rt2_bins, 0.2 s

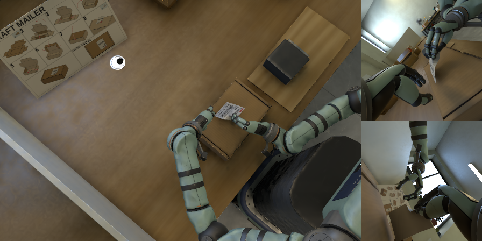R 458 36 151, 91 0 -42, 38 43 82, 0, tips 12 38 103, 18 41 105, 5 43 104. L 527 104 144, 5 -21 -98, -7 97 -21, 27, tips 13 -20 104, 17 -59 105, 4 -59 105. Base. Camera 417 379 1422, 13 -17 -98, -77 -64 0

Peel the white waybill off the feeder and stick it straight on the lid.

0 128 129 127 128 128 128 253 129 128 128 128 128 128 128 128 128 127 126 127 128 128 128 171 128 128 128 128 128 128 128 128 128 128 128 128
